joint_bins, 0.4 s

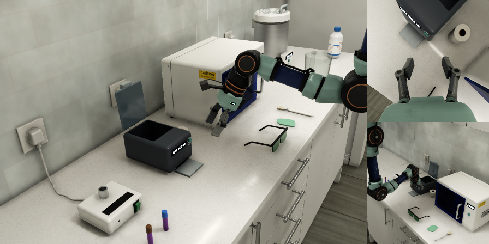R joints -9 -3 109 11 -80 143, 407 113 115, 39 26 -88, 71 -70 10, 66. Torso joints 498. Base. Camera -112 968 649, 53 -71 -46, -82 -57 -5

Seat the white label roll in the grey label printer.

146 149 95 131 152 161 175 128 128 128 128
